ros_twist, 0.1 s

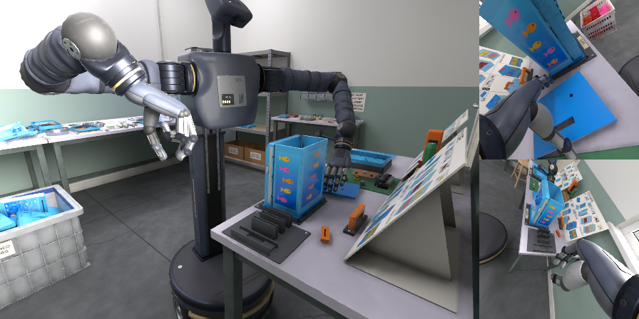R 460 -368 252, 0 0 -100, 28 96 0, 16, tips 15 32 124, 23 62 125, 6 63 125, -10 40 66, -21 39 59. L 413 245 18, 1 -4 -100, -41 91 -4, 96, tips 15 34 109, 21 -127 109, 4 -128 110, -13 -129 106, -30 -123 86. Base. Camera 914 -519 381, -79 54 -30, 57 82 -1

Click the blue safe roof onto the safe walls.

right_twist: {linear: {x: 0.000, y: 0.000, z: 0.000}, angular: {x: 0.00, y: 0.00, z: 0.00}}
right_gripper: {position: 0.016}
right_thumb: {thumb_x: 0.000, thumb_y: 0.000, thumb_z: 0.000}
right_index: {index_x: 0.000, index_y: 0.000, index_z: 0.000}
right_middle: {middle_x: 0.000, middle_y: 0.000, middle_z: 0.000}
right_ring: {ring_x: 0.000, ring_y: 0.000, ring_z: 0.000}
right_little: {little_x: 0.000, little_y: 0.000, little_z: 0.000}
left_twist: {linear: {x: -0.001, y: -0.004, z: -0.055}, angular: {x: 0.00, y: 0.00, z: 0.00}}
left_gripper: {position: 0.096}
left_thumb: {thumb_x: 0.000, thumb_y: 0.000, thumb_z: 0.000}
left_index: {index_x: 0.000, index_y: 0.000, index_z: 0.000}
left_middle: {middle_x: 0.000, middle_y: 0.000, middle_z: 0.000}
left_ring: {ring_x: 0.000, ring_y: 0.000, ring_z: 0.000}
left_little: {little_x: 0.000, little_y: 0.000, little_z: 0.000}
cmd_vel: {linear: {x: 0.000, y: 0.000}, angular: {z: 0.00}}
